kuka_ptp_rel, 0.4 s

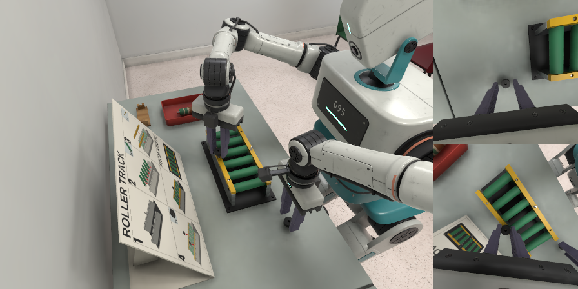R joints 107 24 -90 92 -74 97 -157, 452 -77 898, 0 0 -100, -73 69 0, 25. L joints 138 35 -128 130 -62 64 77, 320 149 831, -1 0 -100, 4 -100 0, 42. Torso joints 204. Base. Camera 588 497 1495, -16 -70 -70, -97 25 -3

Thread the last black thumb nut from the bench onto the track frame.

R: PTP_REL {A1 -0.40, A2 0.06, A3 -0.26, A4 0.22, A5 -0.37, A6 -0.43, A7 0.03}
R: GRIP(0.0)
L: PTP_REL {A1 -2.33, A2 0.03, A3 -0.08, A4 0.39, A5 -2.68, A6 -0.78, A7 1.42}
L: GRIP(2.4)
